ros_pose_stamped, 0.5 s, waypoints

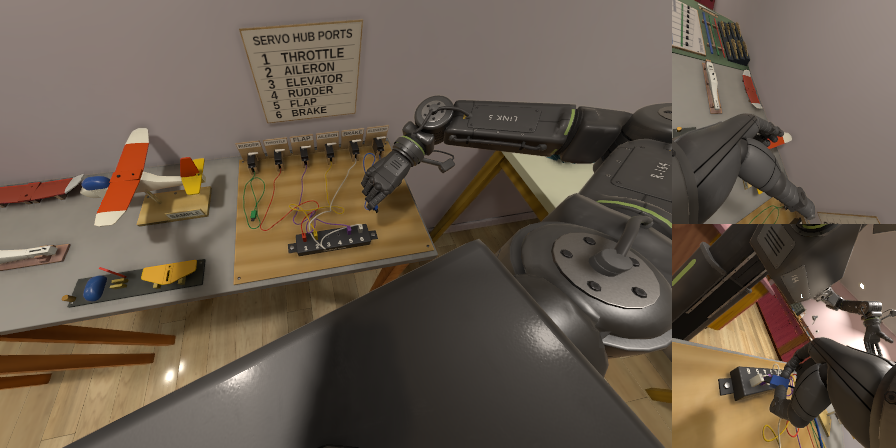R 329 -218 84, 3 42 -91, -45 82 36, 3, tips 14 27 90, 16 48 92, 5 38 53, -9 36 47, -18 35 43. L 461 210 361, 68 -69 -25, -56 -71 43, 81, tips 13 10 103, 18 -89 104, 3 -89 105, -11 -90 102, -24 -88 86. Base. Head -26 60. Camera 112 -29 490, 44 -21 -87, -43 -90 0
right_pose: {position: {x: 0.3293, y: -0.2178, z: 0.0837}, orientation: {x: -0.222, y: 0.951, z: 0.206, w: 0.065}}
right_gripper: {position: 0.0031}
right_thumb: {thumb_x: 0.0143, thumb_y: 0.0272, thumb_z: 0.0904}
right_index: {index_x: 0.0158, index_y: 0.0482, index_z: 0.0923}
right_middle: {middle_x: 0.0054, middle_y: 0.0376, middle_z: 0.0526}
right_ring: {ring_x: -0.0089, ring_y: 0.0359, ring_z: 0.0472}
right_little: {little_x: -0.0183, little_y: 0.0350, little_z: 0.0428}
left_pose: {position: {x: 0.4609, y: 0.2104, z: 0.3610}, orientation: {x: 0.781, y: -0.130, z: 0.494, w: 0.360}}
left_gripper: {position: 0.0806}
left_thumb: {thumb_x: 0.0126, thumb_y: 0.0103, thumb_z: 0.1033}
left_index: {index_x: 0.0178, index_y: -0.0890, index_z: 0.1043}
left_middle: {middle_x: 0.0033, middle_y: -0.0895, middle_z: 0.1053}
left_ring: {ring_x: -0.0106, ring_y: -0.0901, ring_z: 0.1021}
left_little: {little_x: -0.0237, little_y: -0.0879, little_z: 0.0857}
base: {forward: 0.0000, left: 0.0000, turn_left: 0.000}
head: {pan: -0.446, tilt: 1.053}

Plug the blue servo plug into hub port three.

right_pose: {position: {x: 0.3330, y: -0.1562, z: 0.0802}, orientation: {x: -0.353, y: 0.874, z: 0.266, w: 0.202}}
right_gripper: {position: 0.0000}
right_thumb: {thumb_x: 0.0155, thumb_y: 0.0381, thumb_z: 0.0845}
right_index: {index_x: 0.0173, index_y: 0.0372, index_z: 0.0852}
right_middle: {middle_x: 0.0054, middle_y: 0.0376, middle_z: 0.0525}
right_ring: {ring_x: -0.0091, ring_y: 0.0361, ring_z: 0.0472}
right_little: {little_x: -0.0180, little_y: 0.0350, little_z: 0.0427}
left_pose: {position: {x: 0.4608, y: 0.2102, z: 0.3611}, orientation: {x: 0.780, y: -0.130, z: 0.494, w: 0.360}}
base: {forward: -0.0002, left: -0.0001, turn_left: 0.000}
head: {pan: -0.445, tilt: 1.051}
